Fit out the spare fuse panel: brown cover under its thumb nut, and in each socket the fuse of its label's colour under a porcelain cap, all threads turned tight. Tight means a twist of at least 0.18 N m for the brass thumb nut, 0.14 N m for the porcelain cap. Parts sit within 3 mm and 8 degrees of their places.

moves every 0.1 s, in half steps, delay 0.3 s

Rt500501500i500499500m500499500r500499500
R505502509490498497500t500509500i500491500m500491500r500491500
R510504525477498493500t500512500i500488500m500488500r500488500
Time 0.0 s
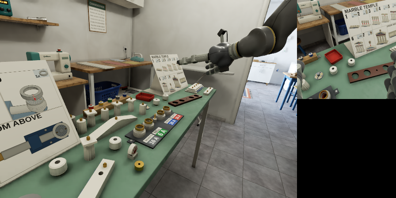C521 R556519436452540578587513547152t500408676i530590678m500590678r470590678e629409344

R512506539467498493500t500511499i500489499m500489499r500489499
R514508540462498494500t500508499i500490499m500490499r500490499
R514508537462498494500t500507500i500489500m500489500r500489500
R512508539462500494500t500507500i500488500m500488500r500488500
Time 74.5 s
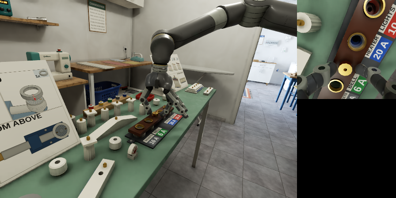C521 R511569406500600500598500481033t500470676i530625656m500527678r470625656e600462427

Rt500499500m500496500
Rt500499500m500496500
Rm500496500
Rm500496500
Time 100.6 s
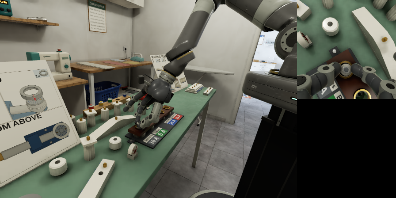C521 R495569381454587483458496591016t500478675i530594676m500518678r470594677e574439445

R501502502t500512496m500481492
R499502498
R499502498
Rm500480492
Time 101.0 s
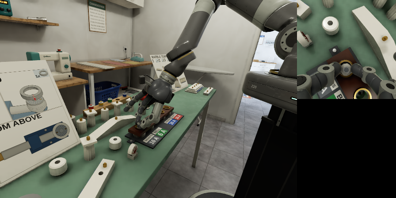C521 R496569381454587483458496591016t500478675i530594676m500518678r470594677e575439446

Rt500512495m500479491
hold
Rt500509497m500484494
R499502498t500503499m500494498
Rt500499500m500501500
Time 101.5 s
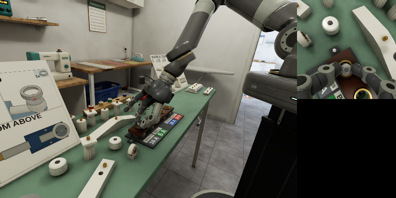C521 R496569381454587483458496591016t500479675i530594676m500518678r470594677e574440446

R500502500t500497500m500502500
Rt500496500m500502499
Rt500494500m500503499
R502498499t500490501i500514493m500507499r500515492
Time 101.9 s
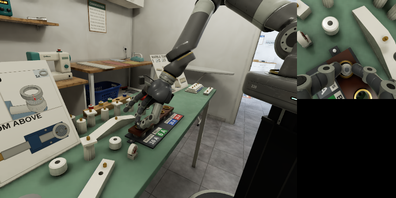C521 R496569381454587482458496591018t500479675i530594676m500520679r470594677e574440446

R502486499t500488502i500517491r500517491
R498472501503500500500t500488502i500521488m500504500r500521487
R492460509512506503500t500497501i500517488r500516489e502448460
R483454521524512504500t500502500i500513490r500513490e494440447
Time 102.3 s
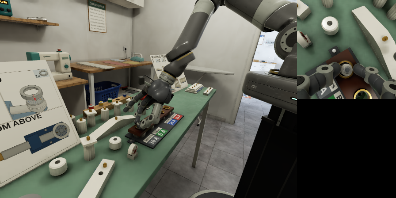C521 R496570381454587483458496591022t500478674i530595676m500523678r470595676e574440446

R468458540526514508500i500506495r500508493e492454453
R453466560526514510500i500503497
R444476574519514508500i500505496
R441484577509516505500r500502499
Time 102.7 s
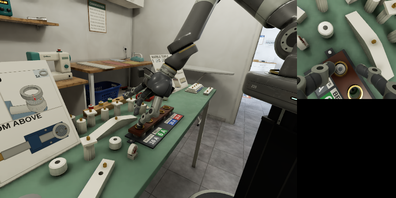C521 R494561383452588493462487592037t500468676i530618662m500528678r470620661e575430438

R440490580504518505500
R441494581501516504500
R440498580499516506500
R440500580499516506500
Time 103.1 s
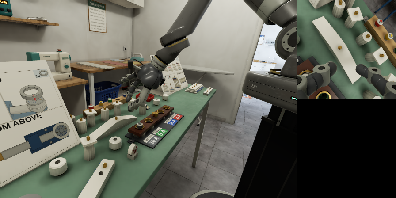C521 R483556399448585510473473592035t500470676i530623658m500528678r470624657e573426434

R440504580498516504500
R441508581495516504500
R443512580488512504500
R445518579481510505500
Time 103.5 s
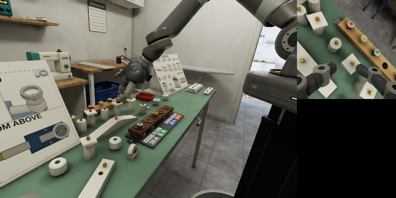C521 R469555417447583516486473595035t500470676i530624657m500528678r470625657e572431437

R453528567475508504500
R464538551474506502500
R479540529480502503500
R493538511488500504500
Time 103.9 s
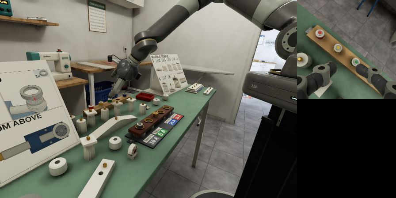C521 R457558434446583514496481598035t500470676i530624657m500528678r470625657e570440443

R501532502
R500524500
R500514500
hold
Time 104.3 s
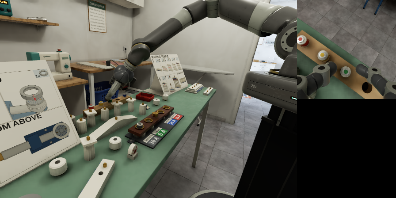C521 R452567441445584502499496600035t500470676i530624657m500528678r470625657e570453451

hold
hold
hold
Re485478481
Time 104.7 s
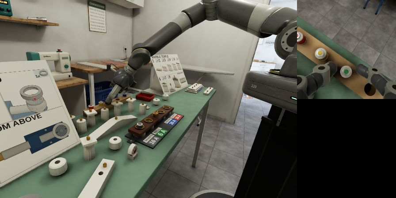C521 R452570442445583502499497600035t500470676i530624657m500528678r470625657e569454451

Re473460462
Re470460458
R500500497e471466459
Re474468460
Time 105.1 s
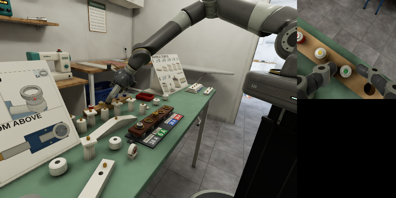C521 R452570442445583502498496600035t500470676i530624657m500528678r470625657e568452450

Re476474463
Re477480467
Re482484474
hold
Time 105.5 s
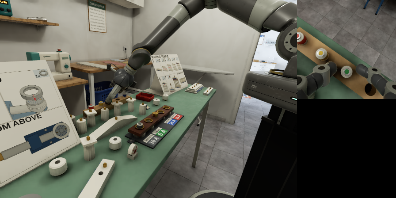C521 R452570441445583502499497600035t500470676i530624657m500528678r470625657e562444441

Re489492483
R501500502
Re491492485
hold
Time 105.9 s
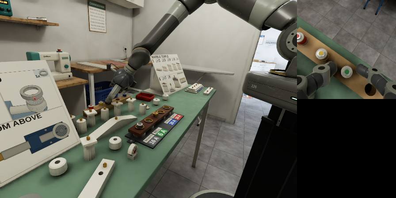C521 R452570441445583502499497600035t500470676i530624657m500528678r470625657e558441436

hold
Re493496488
hold
hold
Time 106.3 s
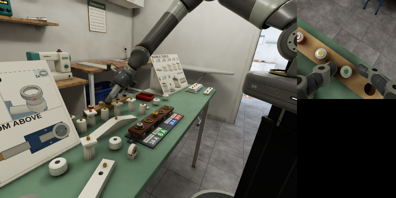C521 R452570441445583502499496600035t500470676i530624657m500528678r470625657e556439432

hold
hold
hold
hold
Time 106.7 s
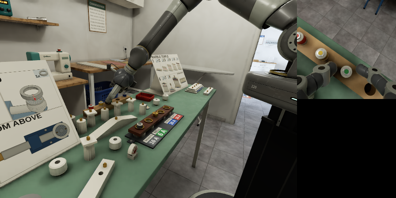C521 R452570441445583502499496600035t500470676i530624657m500528678r470625657e556439431

hold
hold
hold
hold
Re493496488
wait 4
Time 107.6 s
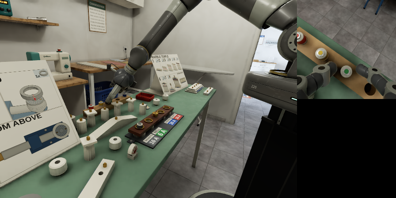C521 R452570441445583502499497600035t500470676i530624657m500528678r470625657e555439430

Re493494488
hold
hold
hold
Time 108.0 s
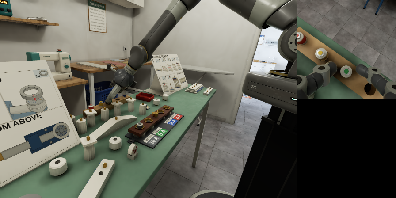C521 R452570441445583502499496600035t500470676i530624657m500528678r470625657e555438429

hold
Re493496488
R500500500500502500500
hold
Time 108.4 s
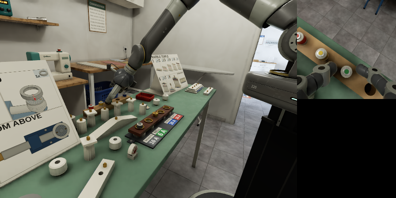C521 R452570441445583502499497600035t500470676i530624657m500528678r470625657e554438428

hold
Re494496489
hold
Re492496486
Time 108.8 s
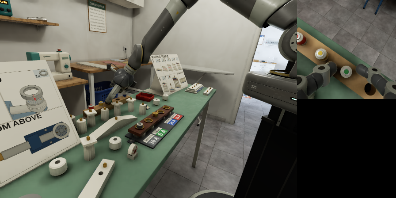C521 R452570441445583502499497600035t500470676i530624657m500528678r470625657e553437426

hold
Re489496483
hold
Re485494474
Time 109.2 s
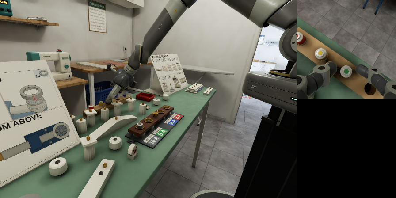C521 R452570441445583502499497600035t500470676i530624657m500528678r470625657e551437424

Re480494465
Re479496463
hold
hold
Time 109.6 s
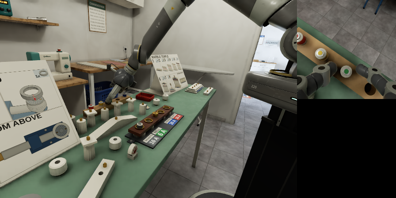C521 R452570441445583502499497600035t500470676i530624657m500528678r470625657e549436420

hold
hold
Rt500501500
R504500499t500505500m500496500
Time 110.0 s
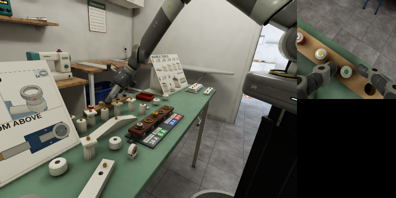C521 R452570441445583502499497600035t500470676i530624657m500528678r470625657e547435416

R507500502
Rt500505500m500496500
R503500500t500505500m500496500
Rt500505500m500496500
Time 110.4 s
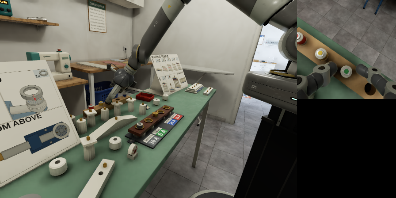C521 R452570441445583503499497600034t500470676i530624657m500528678r470625657e547435416

Rt500505500m500496500
Rt500505500m500496500
Rt500501500m500500501
Rt500505498i500498502m500493497r500498502
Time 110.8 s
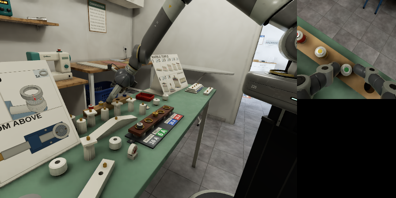C521 R453570442445583503499497600022t500477676i530624657m500522678r470625657e547435417

Rt500509496i500494505m500484494r500494505
Rt500513494i500493506m500479491r500493506
R500496500i500492506r500492506
R500484500t500513495i500492506r500492506
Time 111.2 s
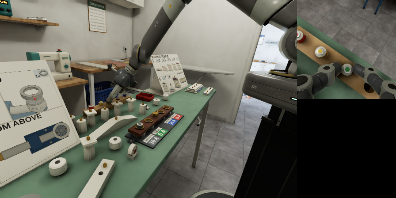C521 R453570442445583503499497600019t500479676i530624657m500521678r470624657e547435417

R500468500i500492506r500492506
R502450499502498499500i500492505r500492505
R506438495500494497500i500492505r500492505
R525432480500484497500i500492505r500492505
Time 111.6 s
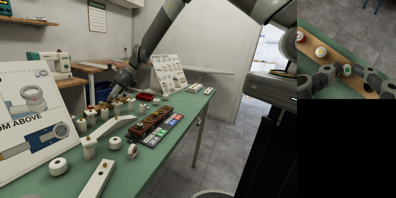C521 R453569442445583502499497600016t500480675i530615665m500519677r470615664e547434415

R550436466500476497500i500492505r500492505
R570450453501474494500i500492504r500492504
R578468444501472494500
R580482437499472496500
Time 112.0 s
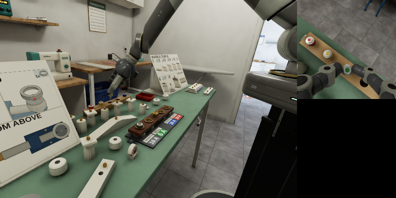C521 R455556440445584500493496600016t500480675i530606671m500519677r470606671e550425406

R583490440498472497500i500496501r500496502
R585494439499472498500
R586500438499472498500
R585504436497472500500
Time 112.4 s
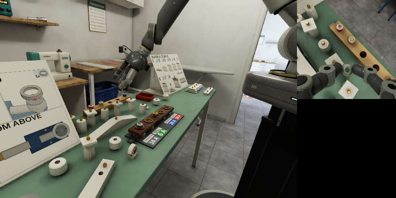C521 R471548428449585490474495596016t500480675i530598675m500519677r470598675e562414403

R585508439496472501500
R583514440496470501500
R579522441497470500500
R561532455497472502500
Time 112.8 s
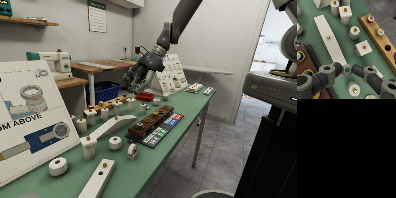C521 R490547414452585480455495589016t500480675i530594676m500519677r470595677e573407402

R541536471497476502500
R522526486497484500500
R508512494497494500500
hold
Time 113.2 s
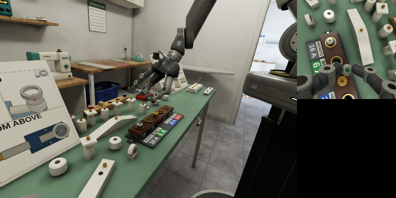C521 R506552402456584469437496577016t500480675i530594676m500519677r470595677e578406405

hold
hold
R483516478
R470532458
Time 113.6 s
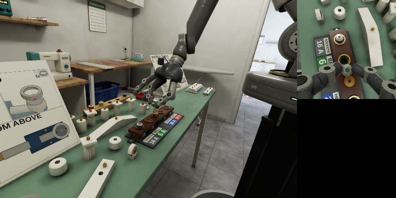C521 R509555400458583464432496573016t500480675i530594676m500519677r470595677e576408408

R475538468
R491534489
R502530499
R503528500
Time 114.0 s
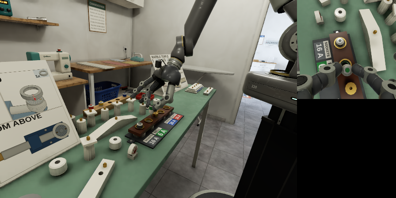C521 R505559396458583464432497573016t500480675i530594676m500519677r470595677e572411409

R500522500
R498516501
R498510501
R499506498
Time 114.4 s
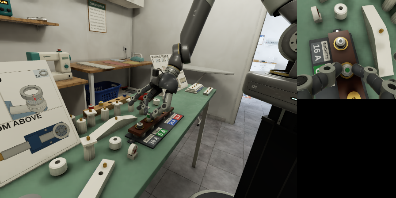C521 R505566394458583464432497573016t500480675i530594676m500519677r470595677e568416415

R502504496
R503502498
R503504500
hold
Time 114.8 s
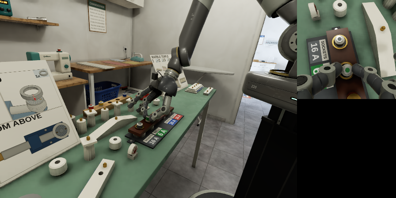C521 R504568394458583464432497573016t500481675i530594676m500520677r470595677e566418416

R501504502
R498506501
R499506498
R502506499
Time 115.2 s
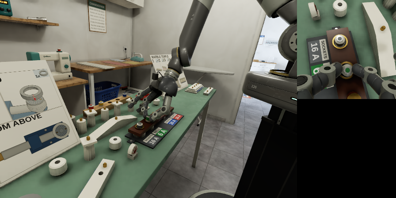C521 R504568394457583464432496573016t500481675i530594676m500520677r470595677e566418416

R502508499
hold
hold
R502490499
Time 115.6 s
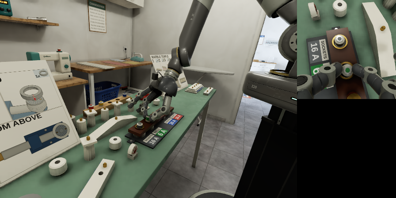C521 R504569394457583464432496573016t500481675i530594676m500520677r470595677e566418417

R502472499
R499454498
R502448503
R516456521
